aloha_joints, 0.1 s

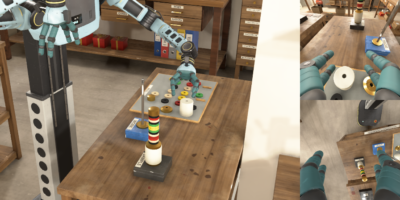R joints 171 81 -138 114 -67 115 123, 343 -378 452, 0 0 -100, 0 100 0, 112, tips 19 -66 131, 19 66 131, -19 66 131, -19 -66 131. L joints 32 44 -48 81 111 -45 17, 547 125 126, 31 -81 -50, -93 -36 1, 69, tips 18 42 131, 19 -43 131, -19 -43 131, -19 42 131. Torso joints 869. Base. Camera 1265 -1345 953, -45 76 -47, 85 52 1
[0.564, 0.762, -0.845, 1.406, 1.940, -0.785, 0.293, 0.62, 0.018, 0.042, 0.131, 0.019, -0.043, 0.131, -0.019, -0.043, 0.131, -0.019, 0.042, 0.131, 2.983, 1.419, -2.409, 1.992, -1.168, 2.011, 2.151, 1.00, 0.019, -0.066, 0.131, 0.019, 0.066, 0.131, -0.019, 0.066, 0.131, -0.019, -0.066, 0.131, 0.869, 0.000, 0.000, 0.000]

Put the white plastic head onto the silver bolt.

[0.554, 0.733, -0.817, 1.312, 1.969, -0.816, 0.210, 0.62, 0.018, 0.043, 0.131, 0.019, -0.043, 0.131, -0.019, -0.042, 0.132, -0.019, 0.043, 0.131, 2.983, 1.419, -2.409, 1.992, -1.168, 2.012, 2.151, 1.00, 0.019, -0.066, 0.131, 0.019, 0.066, 0.131, -0.019, 0.066, 0.131, -0.019, -0.066, 0.131, 0.869, 0.000, 0.000, 0.000]
